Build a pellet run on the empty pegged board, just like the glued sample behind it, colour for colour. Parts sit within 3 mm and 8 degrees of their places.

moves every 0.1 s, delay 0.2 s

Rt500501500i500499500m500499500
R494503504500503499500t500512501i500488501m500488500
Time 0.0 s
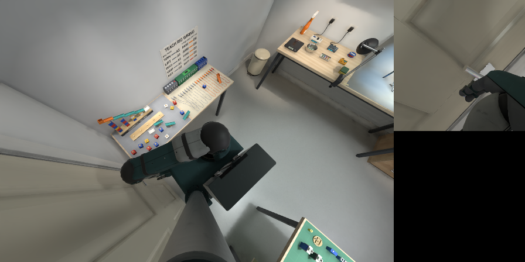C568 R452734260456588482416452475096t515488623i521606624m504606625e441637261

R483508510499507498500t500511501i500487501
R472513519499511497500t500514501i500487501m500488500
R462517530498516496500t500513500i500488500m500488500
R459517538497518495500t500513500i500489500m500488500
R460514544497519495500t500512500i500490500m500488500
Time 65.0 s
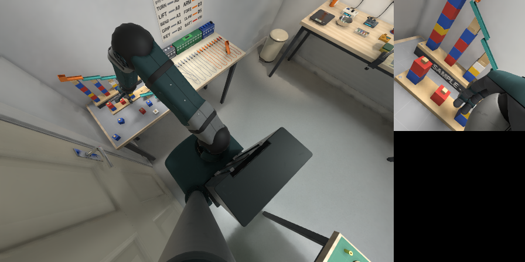C568 R396677372492600494428498570046t515517624i521577625m504577626e465557326

R554504482502498496500
R553507484503499496500
R547511488502499496500
R533516493501500497500
R518516498
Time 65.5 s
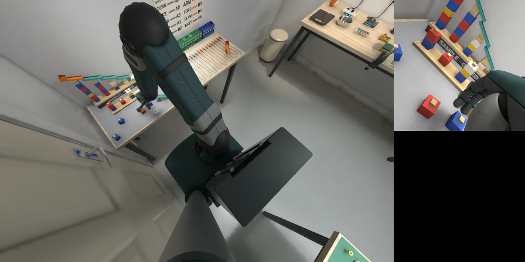C568 R427680362499600500427499568046t515517624i521577625m504577626e477547323

R508509500
hold
R501500501500500500500
R500500501
R500504501t500502500i500499500m500499500
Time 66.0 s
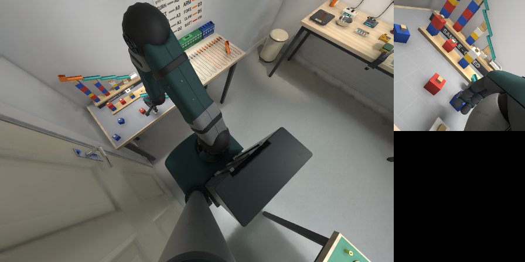C568 R432684362500600500427500568046t515517624i521577625m504577626e476548326

R500512500501498499500t500508499i500495499m500497499
R501520500502496498500t500503500i500498500m500499500
R500522501502496498500t500509499i499494499m500496499
R500520501t500498500i500499500m500498500
R500516500501499500500t500504500i500497500
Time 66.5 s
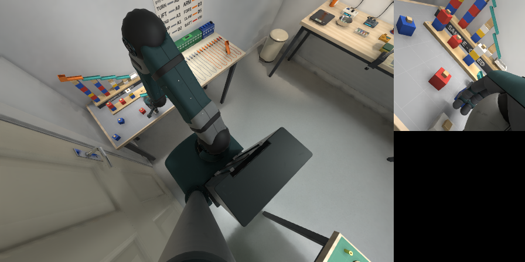C568 R433691362502600502424500566039t515521624i521574625m504576625e473552328

R501511499t500499501i500500501m500498501
R500505500t500503500i500499500m500499500
Rt500499500i500499500m500498500
Rm500498500
Rt500503500i500496500m500495500
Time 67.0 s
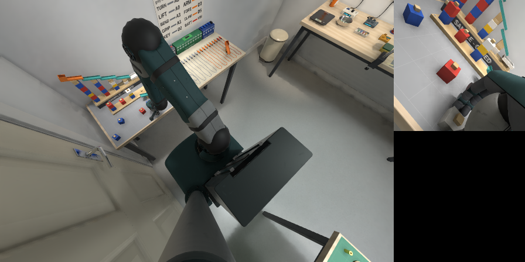C568 R432697362502600503423499564033t515524624i521572625m504573625e469558332

Ri500496500m500495500
Ri500496500m500495500
Rt499500500i500499500m501500500
Rt500508498i500495499m500498499
Rt501515496i500491497m500496498
Rt502519495i499489497m500494498
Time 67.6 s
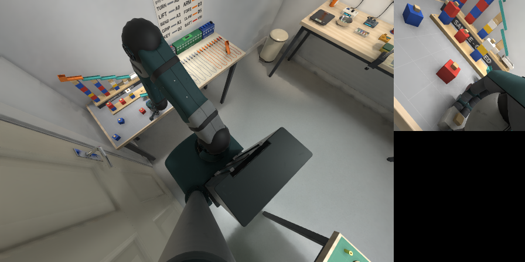C568 R432697362502600503424499564028t515525624i521568625m504567626e469558332

Rt502517495i499489497
Rt502518495i499488497m500494498
hold
hold
R500491500
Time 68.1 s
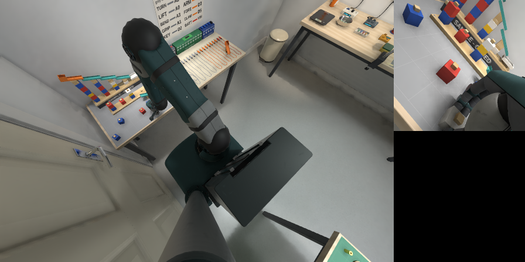C568 R432697362502600503424499564025t515527624i521567625m504567625e469558332

R499480501
R497469504
R492463510
R482464523499501500500
R473469535499502500500
